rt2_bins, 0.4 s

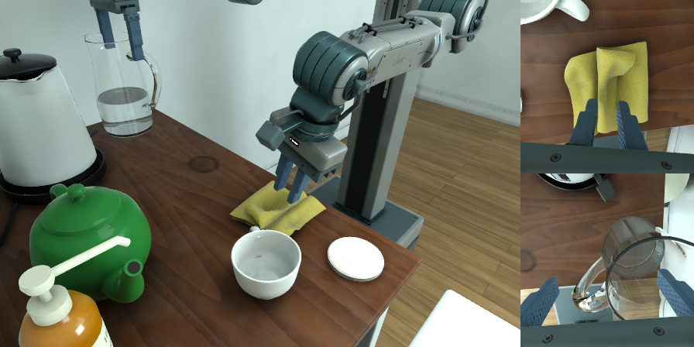R 657 -220 198, 0 0 -100, 0 -100 0, 110. L 630 216 58, 1 -24 -97, -7 -97 24, 22. Camera 982 500 392, -59 -58 -56, -71 71 1

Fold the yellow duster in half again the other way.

0 128 128 128 128 128 128 0 129 114 134 144 121 35 205
